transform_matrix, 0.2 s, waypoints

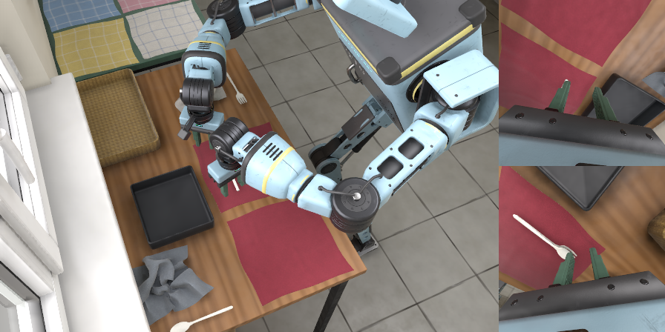R 556 -80 66, -1 1 -100, 79 -62 -1, 30. L 547 105 98, 0 0 -100, 96 26 0, 43. Base. Camera 770 722 1148, -23 -52 -83, -92 40 0
right matrix: 0.616 0.788 -0.007 0.556 0.788 -0.616 0.010 -0.080 0.004 -0.012 -1.000 0.066; gripper: 0.030
left matrix: -0.264 0.965 -0.004 0.547 0.965 0.264 -0.001 0.105 0.000 -0.004 -1.000 0.098; gripper: 0.043
base: 0.000 0.000 0.000

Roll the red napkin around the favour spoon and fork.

right matrix: 0.478 0.878 -0.009 0.558 0.879 -0.478 0.009 -0.081 0.004 -0.012 -1.000 0.064
left matrix: -0.187 0.982 -0.004 0.553 0.982 0.187 -0.001 0.096 0.000 -0.004 -1.000 0.090; gripper: 0.038
